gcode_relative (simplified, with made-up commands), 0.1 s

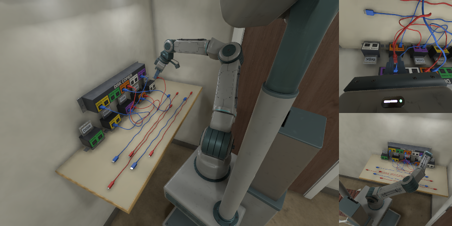R 622 -239 206, 45 22 -86, -44 90 0, 10. Base. Camera -93 442 676, 52 -58 -62, -77 -64 -4

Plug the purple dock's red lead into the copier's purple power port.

G91 G1 X20.8 Y-3.9 Z-1.4 A-0.1 B-0.1 C-3.2 S0.0
